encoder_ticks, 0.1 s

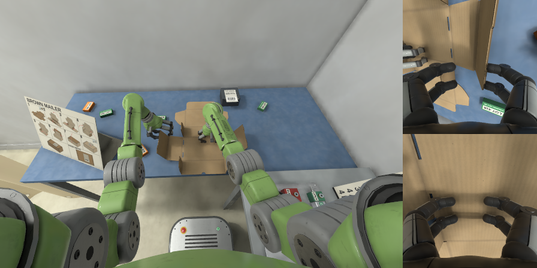R joints -14 16 43 26 32 -103 -44, 578 -70 1, 1 0 -100, 0 100 0, 46, tips 19 -31 131, 18 31 130, -18 31 131, -18 -31 131. L joints 8 8 55 34 63 -123 -53, 573 180 80, 1 -35 -94, 1 94 -35, 47, tips 18 32 131, 18 -31 131, -18 -31 131, -18 32 131. Torso joints 740. Base. Head -2 56. Camera 101 -2 775, 56 -2 -83, -3 -100 0
1885,2233,2539,2349,2413,877,1553,46,19,-31,131,18,31,130,-18,31,131,-18,-31,131,2141,2142,2672,2430,2765,654,1441,47,18,32,131,18,-31,131,-18,-31,131,-18,32,131,740,0,0,2048,2027,2686

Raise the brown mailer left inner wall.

1882,2242,2515,2342,2402,896,1551,58,18,-32,132,18,42,135,-18,36,133,-18,-35,132,2142,2149,2707,2395,2846,623,1476,46,18,32,131,18,-31,130,-18,-31,131,-18,31,130,739,0,0,2048,2026,2685
